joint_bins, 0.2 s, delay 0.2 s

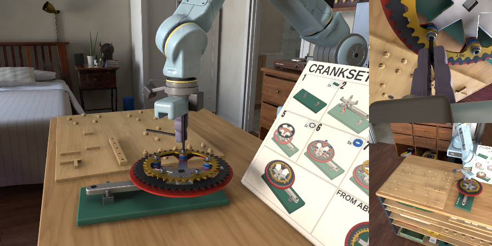R joints 4 48 26 93 -40 53 -114, 603 128 942, -1 1 -100, 72 69 0, 4. Torso joints 580. Base. Camera 822 714 1156, -34 -89 -29, -93 35 1

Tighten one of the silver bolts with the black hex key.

117 124 111 131 147 120 193 0 128 128 128 128
